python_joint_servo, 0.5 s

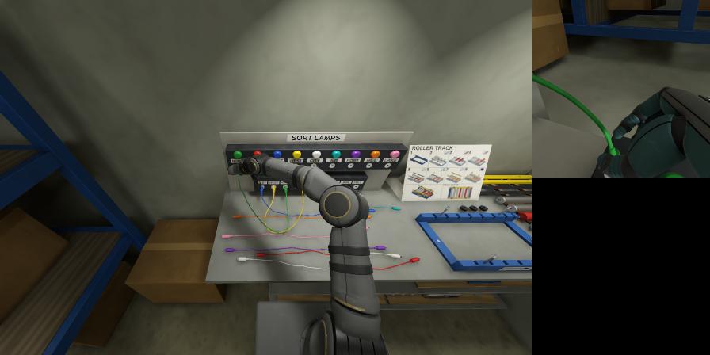R joints 11 52 56 74 -35 19 -68, 639 287 226, 71 0 -71, -1 100 0, 12, tips 13 22 104, 13 56 105, 5 37 62. Torso joints 581. Base. Head 0 42. Camera 24 159 741, 75 0 -66, 0 -100 0
arm.servo_j([0.200, 0.914, 0.969, 1.297, -0.605, 0.334, -1.193])
arm.gripper.move(0.012)
arm.move_thumb(0.013, 0.022, 0.104)
arm.move_index(0.013, 0.056, 0.105)
arm.move_middle(0.005, 0.037, 0.062)
torso.move(0.581)
base.move(0.000, 0.000, 0.000)
head.move(0.001, 0.725)

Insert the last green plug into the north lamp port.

arm.servo_j([0.205, 0.927, 0.982, 1.287, -0.605, 0.343, -1.211])
arm.gripper.move(0.002)
arm.move_thumb(0.012, 0.028, 0.104)
arm.move_index(0.013, 0.047, 0.105)
